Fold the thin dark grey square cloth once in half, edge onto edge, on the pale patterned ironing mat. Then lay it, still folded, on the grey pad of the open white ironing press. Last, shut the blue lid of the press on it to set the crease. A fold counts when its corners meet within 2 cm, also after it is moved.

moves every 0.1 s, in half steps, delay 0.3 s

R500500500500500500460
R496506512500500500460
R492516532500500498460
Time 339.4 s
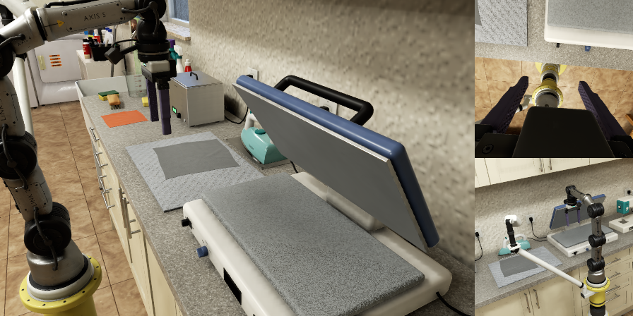C525 R456570445500600500545500411080e391525416

R486526556502502496472
R482534576502502496500
R478540586502502496500
R478542590504502496500
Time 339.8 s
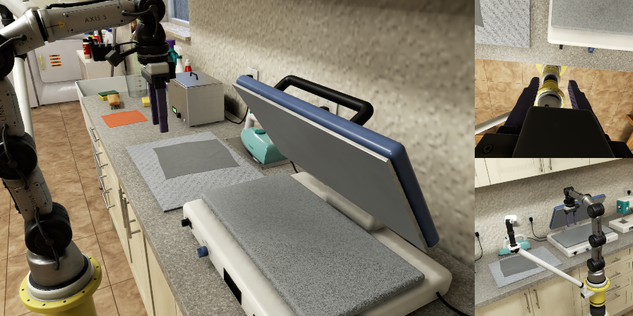C525 R455573450501600500544499410039e392526416

R478542592504502496500
R478542594504502496500
R478544592504502496500
R478544592504502496500
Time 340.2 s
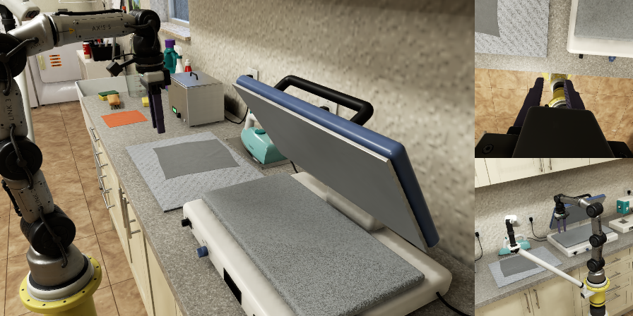C525 R450582469505600502543499410032e394526417

R478542594502502496500
R478542594502502494500
R476542592504502494500
R478542590504502496500
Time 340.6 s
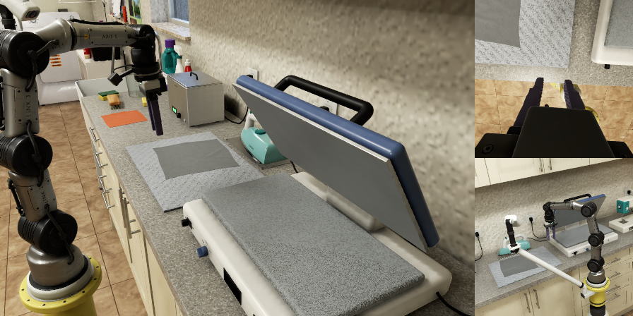C525 R445591490508600503541499409032e400526425

R478542592504502496500
R478542592504502496500
R478542592504502496500
R478544590504502496500
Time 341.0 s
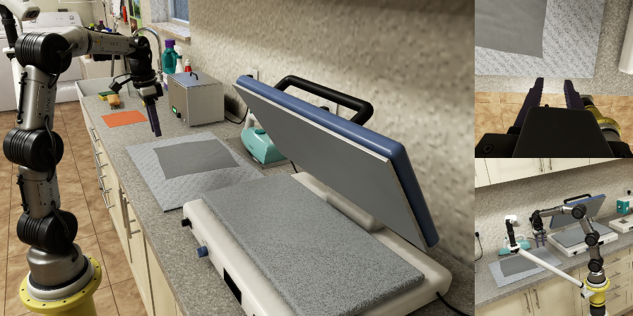C525 R440601510512599504540499408032e404529438

R476544590502502496500
R478542592502500494500
R478542592504500494500
R478542592504502496500
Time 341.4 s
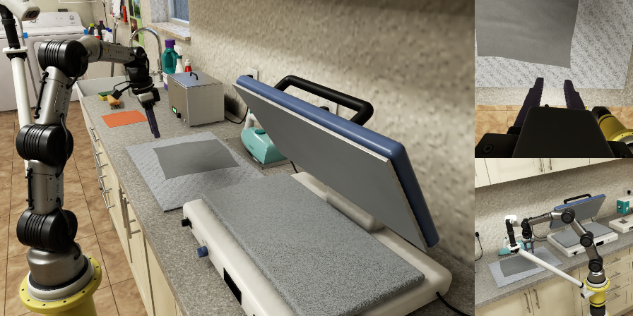C525 R434610530516599506538499408032e406535455

R478542592504502496500
R478542590504502496500
R478540590504502496500
R478540588502502494500
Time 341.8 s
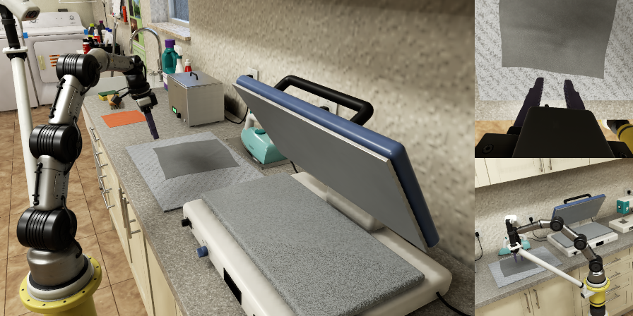C525 R429620551519598507537499407032e405545473

R482536574
R486526556504500498500
R492514536504500498500
hold
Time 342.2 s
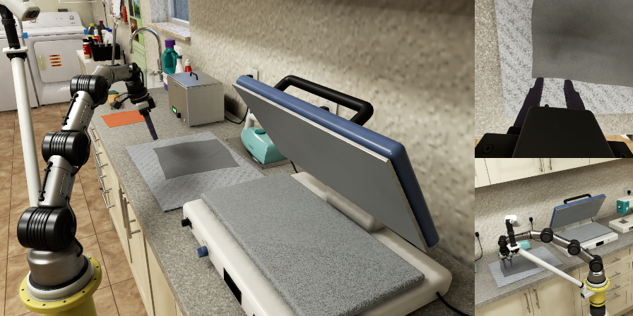C525 R424629570523597508536499407032e403562491

hold
hold
R500504500
R500516500
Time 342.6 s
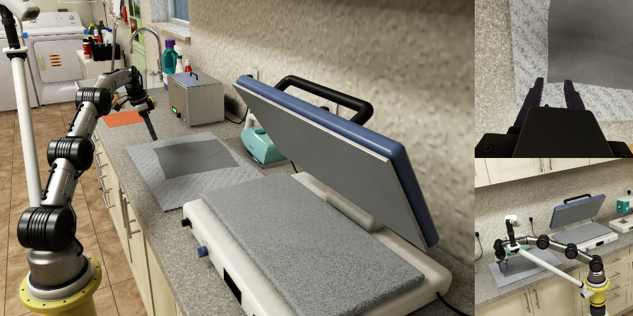C525 R422631577524597509535500406032e402572498

R500530500
R500536498
R500540498
R500538500
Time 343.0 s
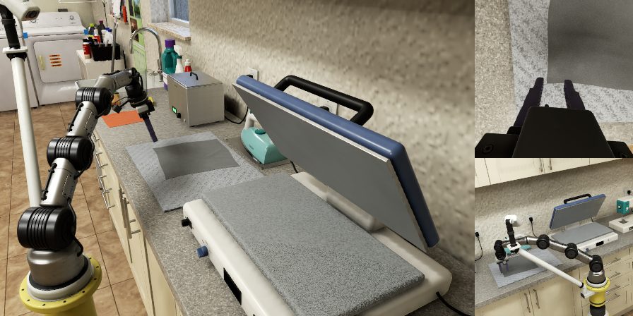C525 R422634577524597509535500407032e402572498

R500532500
R500518500
R500506500
hold
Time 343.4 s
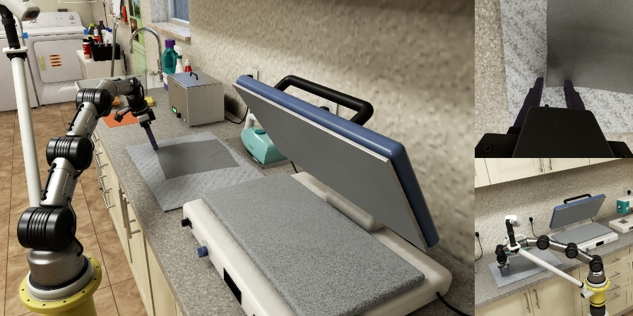C525 R423642576524597509535500406032e402573498

hold
R502506494500500500492
R504506490
R504506490500500500492
R504506490
R502506492500500500493
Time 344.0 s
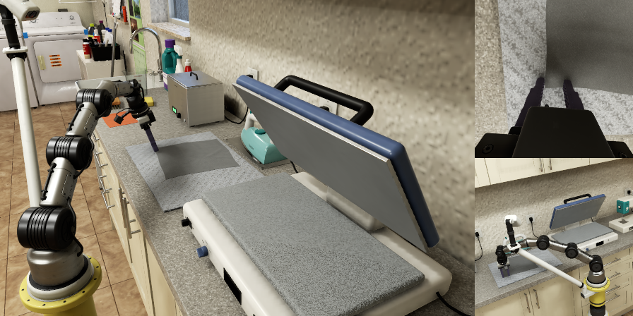C525 R423643576525596509535500406025e402572498

R504506492
R502506496498500502497
hold
R500506498500500500497
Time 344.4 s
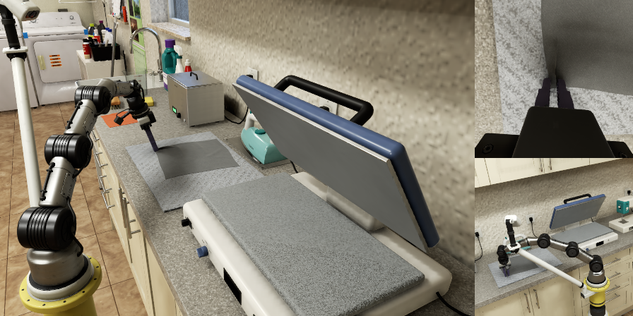C525 R423643574525596510535500407009e402570496

hold
hold
hold
hold
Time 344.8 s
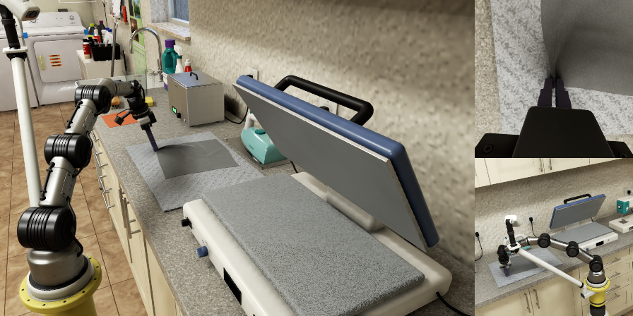C525 R424643574524597510536501407005e402570496

hold
R502486490498500502500
R506464482496500506500
R512444470496500508500
R516436456496500508500
R518440444496500508500
R522452432496500510500
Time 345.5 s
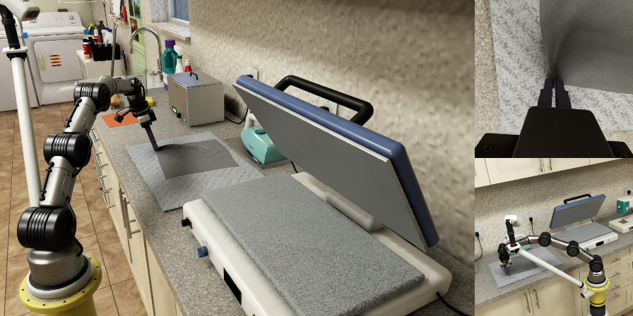C525 R424639572522597509536500407005e403567495

R524466426496500510500
R526480420496502510500
R528500418496502508500
R528514420496500508500
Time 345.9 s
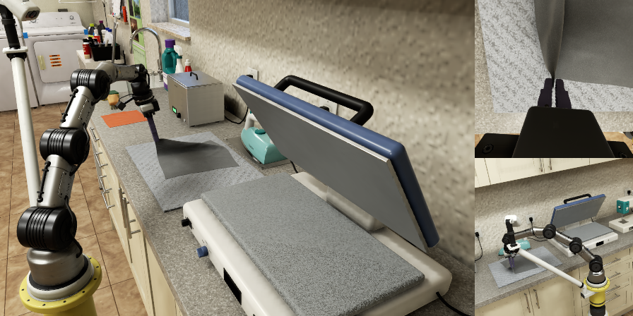C525 R428627560516599506536500407005e407555484

R524532426496500510500
R522544432496500510500
R518552444496500508500
R514552458496500506500
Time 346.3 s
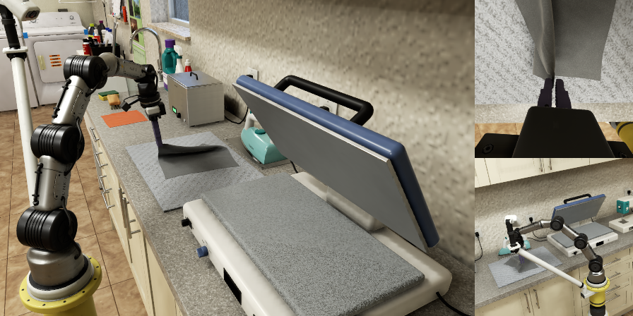C525 R435626542509600504535500406005e410545471

R510548472496500506500
R506536484498500506500
R502520492
R502506496
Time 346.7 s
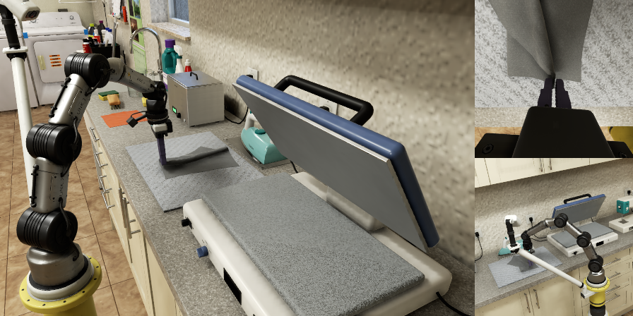C525 R439637530503600501535500406005e414544467

R500500500
hold
hold
hold
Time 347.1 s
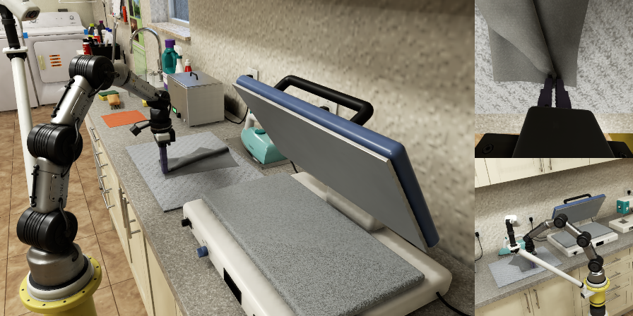C525 R440642527500600500535500406005e415545467

R500500500500500500527
hold
hold
hold
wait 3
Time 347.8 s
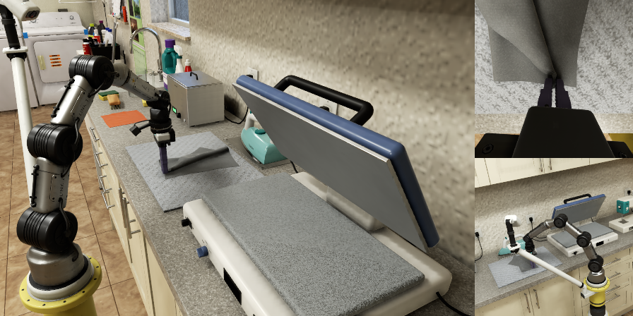C525 R439642527500600500535500406009e415545467

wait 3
R506502484
R514504466
R516502456
R516502454
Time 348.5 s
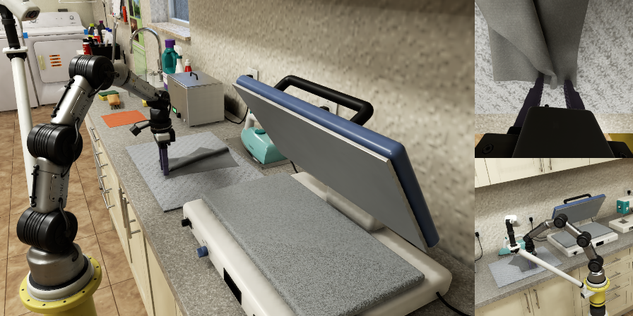C525 R440642527500600500535500406032e415545467

R514506466
R510506478
R504484486
R502458496
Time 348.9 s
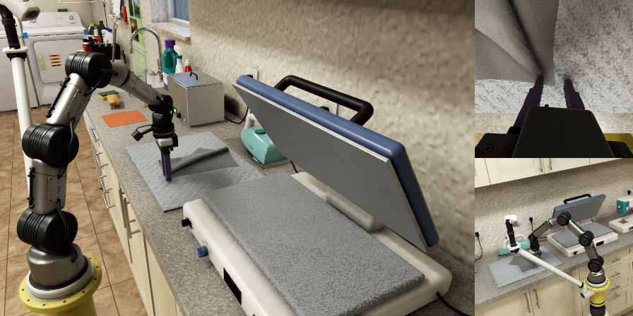C525 R443642518500600500535500406032e416542462

R508438516500500498500
R514436534500502494500
R520460554504506482500
R528486574506508472500
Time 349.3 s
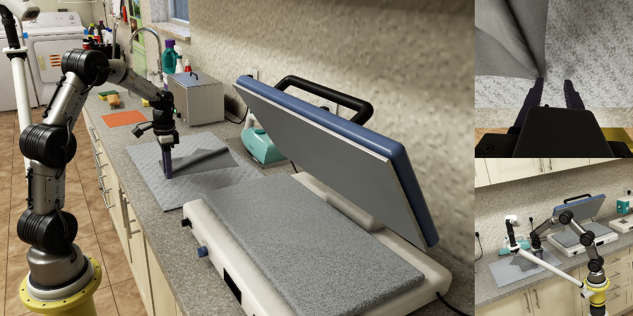C525 R444637516500600500535500406032e416540458

R534498590508510468500
R536502598508510468500
R536504602508510468500
R536502602508510468500
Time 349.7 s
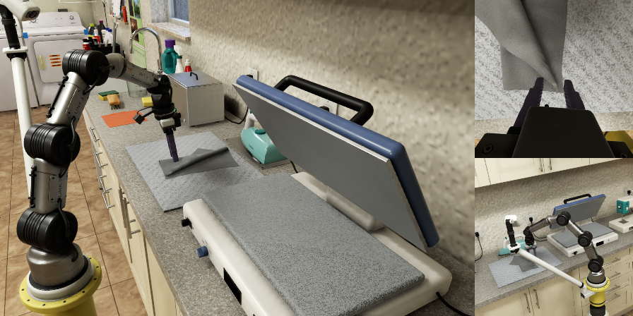C525 R450629529515599503531498405032e414541462

R536502602510510468500
R536502602510510468500
R536502598508510470500
R534500594508508470500
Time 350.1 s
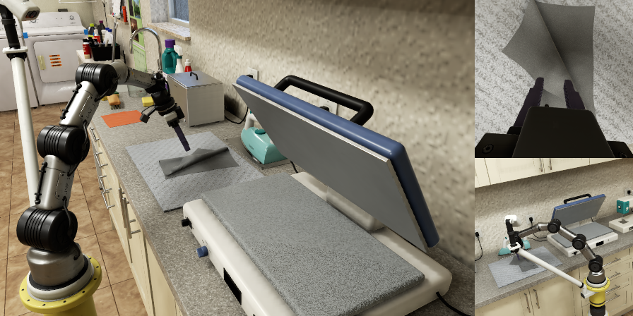C525 R457630552539592507522497403032e414552478

R526500576506506476500
R518500554506504482500
R510498528504502490500
hold
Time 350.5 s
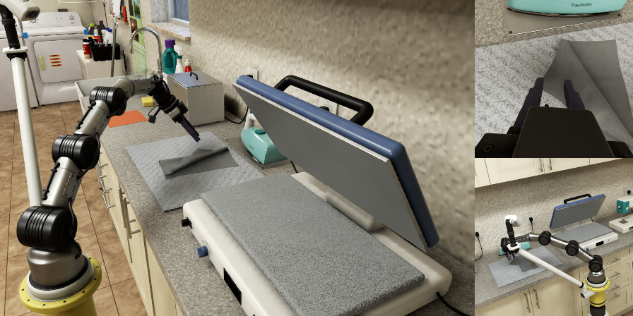C525 R465630573559580508515499401032e413571495

R500500502
hold
R500502500
R494512494500504500500
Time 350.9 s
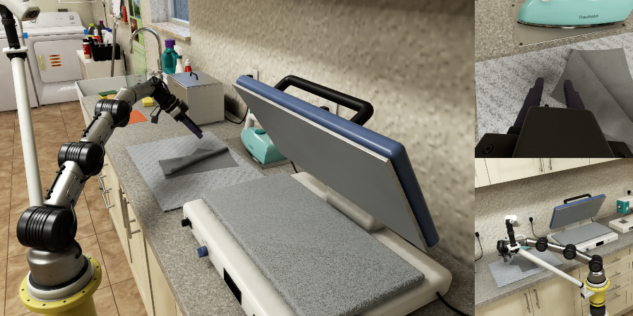C525 R466630578564577508513500401032e412581501

R488528488500510500500
R486540488500510500500
R490546490500508500500
R494544494500506500500
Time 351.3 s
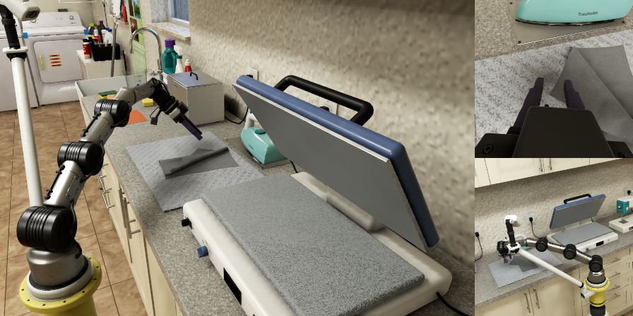C525 R465632577564577507511500401032e412581501

R498534498
R498520500
hold
hold
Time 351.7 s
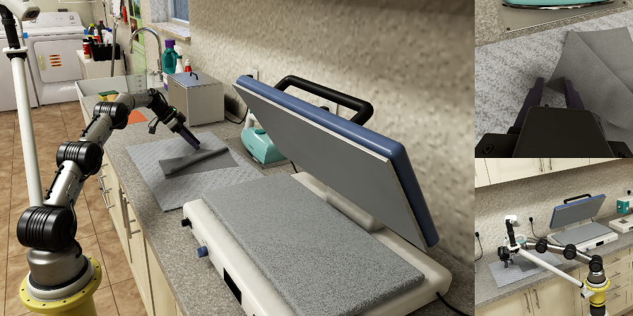C525 R464641576564576504505500400032e411583502

R500506494500500502492
R500506488
R500506490500500500492
R500506490
R500506494500500502493
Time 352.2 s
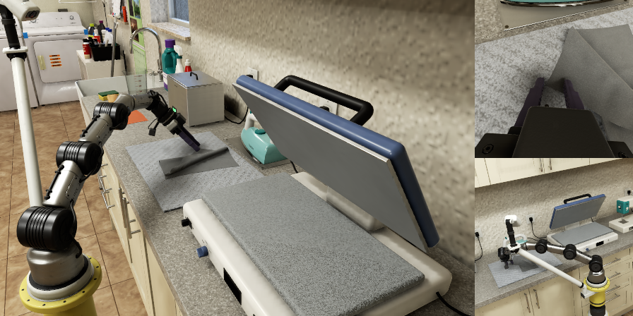C525 R464642575564576503505500400025e411583502

R500506492
R500506496500498500497
hold
R500506498498500502497
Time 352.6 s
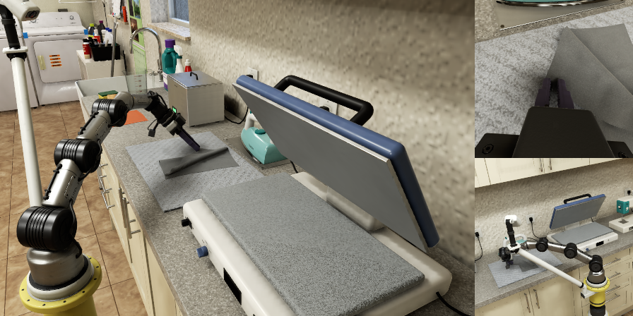C525 R464642573565576504505500400009e410581501

hold
hold
R492496480
R484486462498498500500
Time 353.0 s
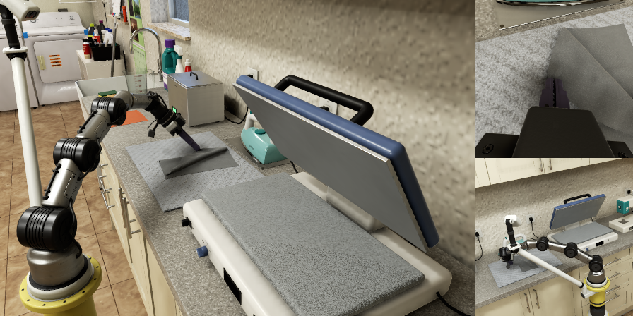C525 R464642573564576504506500400002e410580500

R482482454498490502500
R484488450494482504500
R492490450488472508500
R498492454484462510500
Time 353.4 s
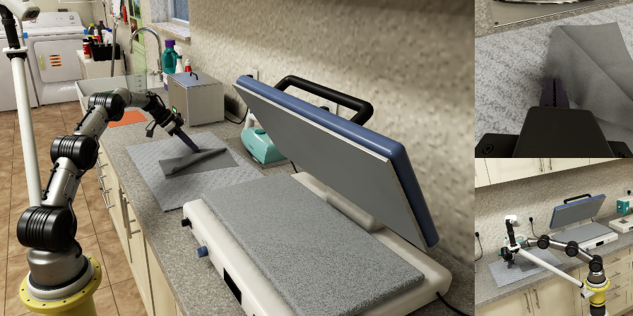C525 R462641569564576504506499400002e409574497

R506492462484458510500
R510494472486462508500
R510494480490470506500
R506498486492480506500
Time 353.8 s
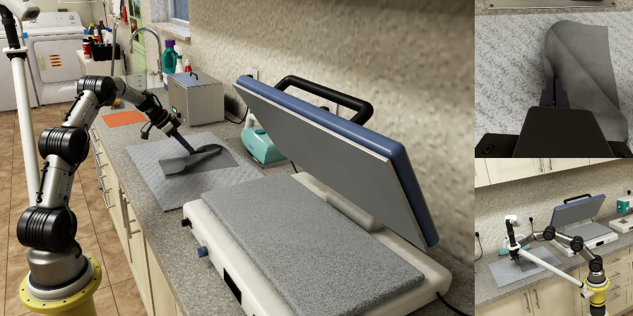C525 R460638558559580511527493404002e409560485

R504500492496490504500
hold
R500500500
hold
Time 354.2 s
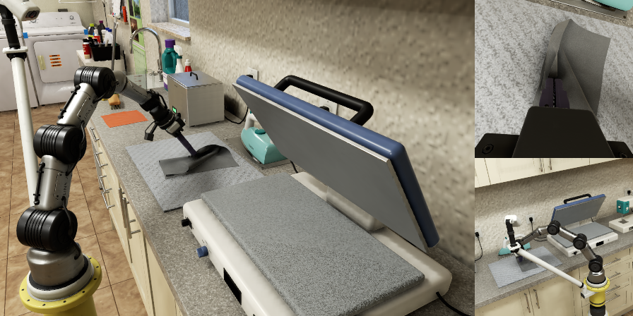C525 R462637553551584517549487414002e412554479

hold
R504498496496492502500
R510498492492482504500
R516496488490474504500
R522494484488466506500
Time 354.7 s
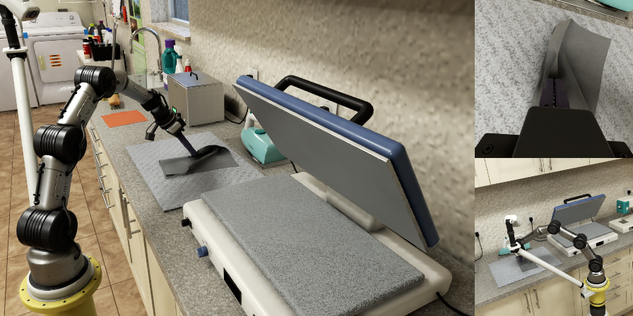C525 R462637553550585517551487415002e412553478

R528490482484456510500
R532488480482448512500
R536486480480444512500
R540486482478444512500
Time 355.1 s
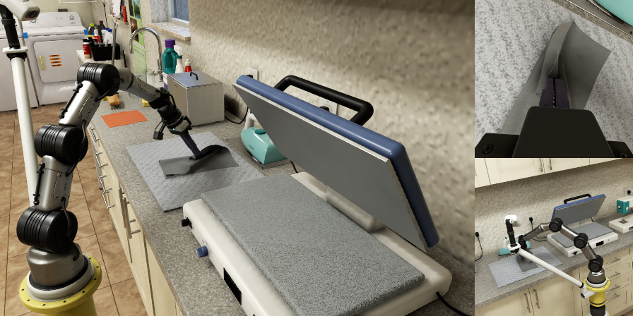C525 R466636550542588520570483430002e416551475

R542492488480446512500
R542500490482450510500
R540506490486460508500
R540512492490470506500
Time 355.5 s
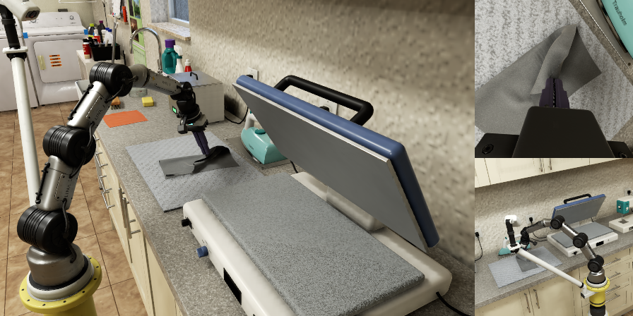C525 R475633546525595520593483467002e424550472

R544522494494482502500
R548528494496492500500
R542530494
R532524496
